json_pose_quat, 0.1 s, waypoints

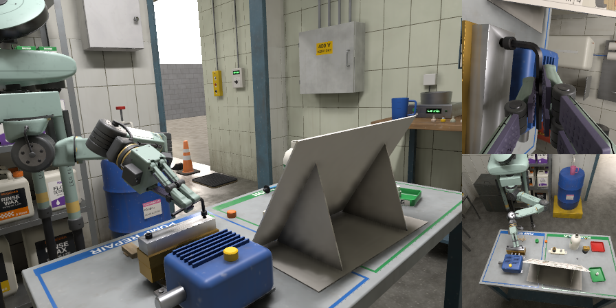R 832 22 142, 86 9 -50, 50 0 87, 5. Base. Camera 1292 -413 361, -60 77 -20, 80 60 -6
{"arm": {"position": [0.832, 0.022, 0.142], "rotation": [0.324, 0.596, 0.628, 0.383], "gripper": 0.005}, "base": [0.000, 0.000, 0.000]}

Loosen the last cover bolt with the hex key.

{"arm": {"position": [0.832, 0.023, 0.157], "rotation": [0.332, 0.591, 0.633, 0.373], "gripper": 0.000}}
